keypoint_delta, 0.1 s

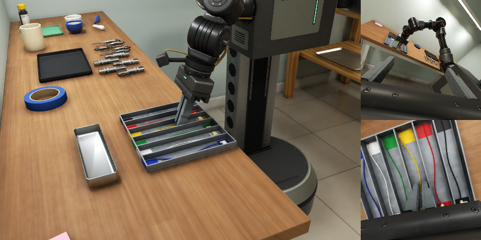R -13 415 705, -32 94 -11, -32 0 95, 6. L 581 167 906, -99 7 -11, -13 -36 92, 110. Camera 436, -2 51 86, 100 4 0

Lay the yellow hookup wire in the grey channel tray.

R500500500501500495498500504 L500500500
